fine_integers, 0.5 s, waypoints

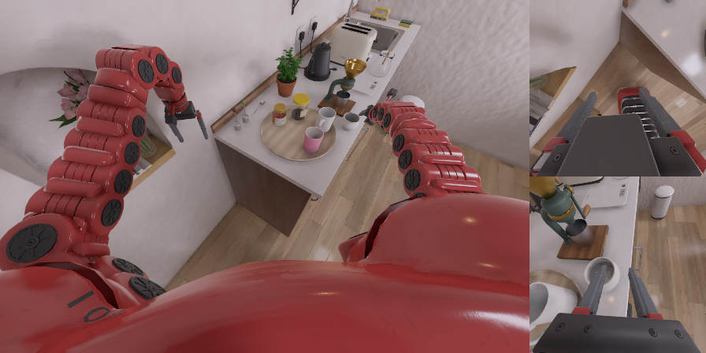R 719 -590 106, 65 -34 -68, -63 -74 -24, 40. L 655 168 178, 0 0 -100, 0 -100 0, 80. Camera 151 -13 669, 50 -9 -86, -17 -98 0
71894,-59040,10581,26015,-11153,12230,4000,65458,16837,17762,-31399,1,21,8000

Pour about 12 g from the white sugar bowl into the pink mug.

76858,-53200,10032,26345,-6441,13776,4000,65470,16841,17742,-31398,1,29,8000
